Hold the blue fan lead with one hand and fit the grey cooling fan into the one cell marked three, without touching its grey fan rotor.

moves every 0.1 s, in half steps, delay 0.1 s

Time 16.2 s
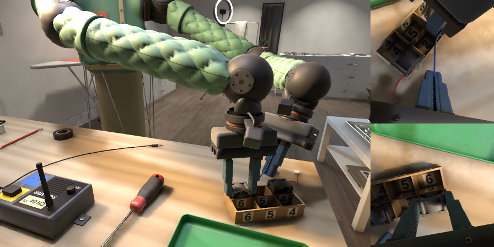C521 R528572334501599489401500487039e420490406 L547572349463589474441500581001e577520491

L497496501
hold
hold
hold
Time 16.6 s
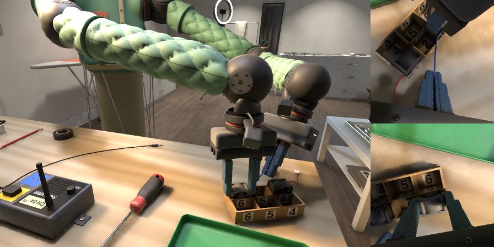C521 R528572334501599489401500487039e420490406 L547572349463589473441500581001e577520491

hold
hold
R497498503500498500517
hold
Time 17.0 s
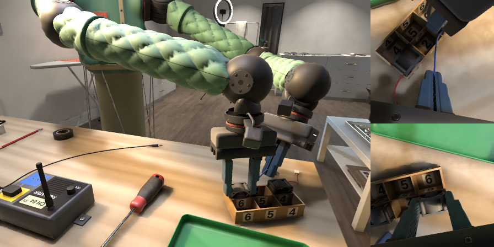C521 R528572334501599489401500487039e421490407 L547572349463589473441500581001e577520491

R496498505500500500500
R496496505
R496486505 L496498505501494498500
R496470505 L490506509504484495500
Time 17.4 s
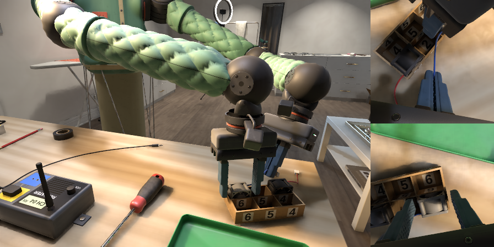C521 R528572334501599490401499487056e421490407 L547572349463589473441500581001e577520491

R494450504 L485512512507476492515
R489430502 L483514513507472492500
R484418498 L488512510505474491500
R482410498
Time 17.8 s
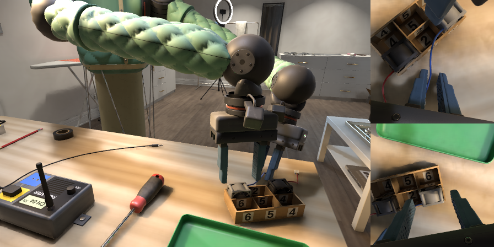C521 R526560334501599489401499486056e415483402 L544576351474592472427500568016e577521493

R482410498 L499494504501496498504
R481408500 L502474507
R483420500 L505450510500500500507
R490452503 L510420514e513470494
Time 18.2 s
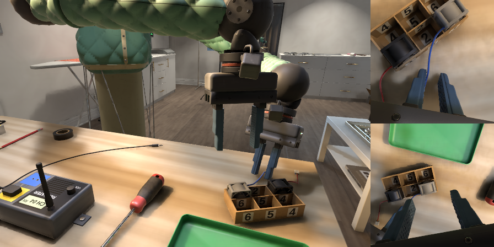C521 R524544333501599489401500486056e410476399 L545573352475593472426501567027e578521493

L513400517500500500508
L516390521
L512406519
L507442511
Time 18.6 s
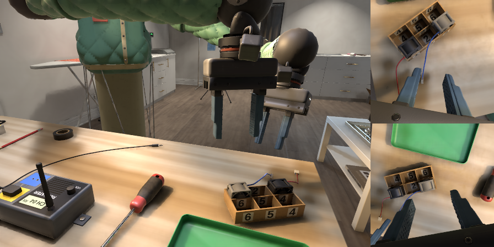C521 R523541333501599490401499487056e409473398 L548552356476593471425501567035e584511497

R495496502
hold
hold
L497496501
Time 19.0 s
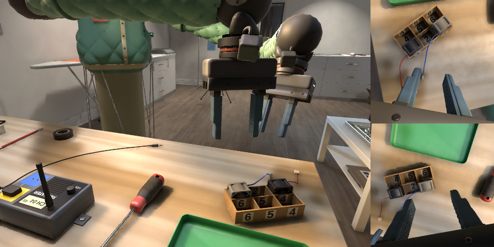C521 R523541333501599490401500487056e409473398 L548550356475593472425500567035e584511497

hold
hold
R497496503
L497496501
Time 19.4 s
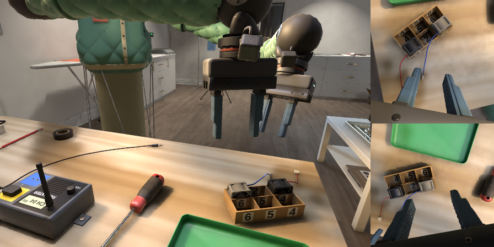C521 R523541333501599490401499486056e409473398 L548550356475593472425500567035e584511497

hold
R497496503
hold
hold
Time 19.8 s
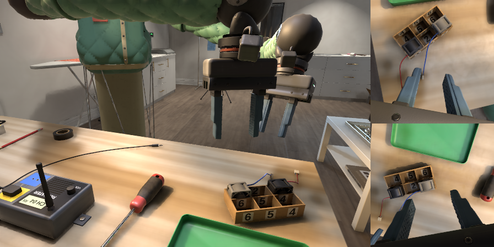C521 R523541334501599490401499487056e409473398 L548550356475593472426500567035e584511497

hold
hold
hold
hold
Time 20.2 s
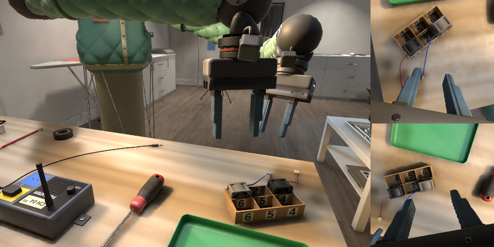C521 R523541334501599490401499487056e409473398 L548550356475593472426500567035e584511497

done
